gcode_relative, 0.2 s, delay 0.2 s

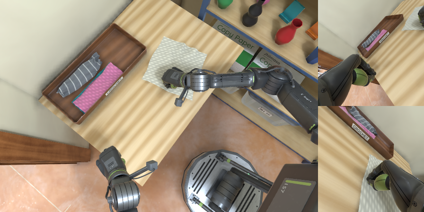R 610 -177 16, 2 0 -100, 100 1 2, 0, tips 13 46 123, 20 52 126, 4 50 126, -13 47 122, -27 49 109. L 581 190 141, 6 -1 -100, -95 30 -6, 0, tips 12 -42 124, 22 -48 125, 4 -51 125, -12 -51 122, -28 -53 109. Base. Camera 458 121 933, 14 -21 -97, -81 -59 1

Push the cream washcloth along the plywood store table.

T1 G91 G1 X-1.0 Y11.7 Z0.1
T2 G91 G1 X-2.1 Y4.3 Z0.0
